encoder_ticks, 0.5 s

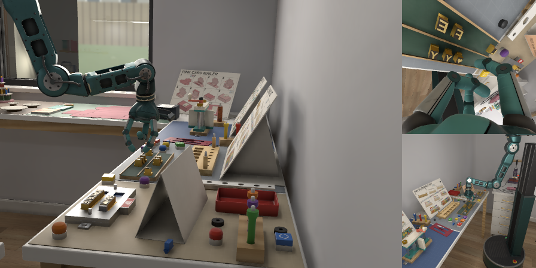R joints 1 12 93 14 -99 114, 436 -39 73, -16 -40 -90, -35 -83 43, 33, tips 0 29 107, 19 11 152, -20 12 153. Torso joints 831. Base. Camera 282 -1251 372, 27 94 -20, 96 -27 4
2060,2185,3109,2205,921,3349,33,0,29,107,19,11,152,-20,12,153,831,0,0,2048

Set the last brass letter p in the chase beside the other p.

1868,2303,2923,2183,1030,3514,33,0,30,106,19,10,152,-21,12,153,831,0,0,2048
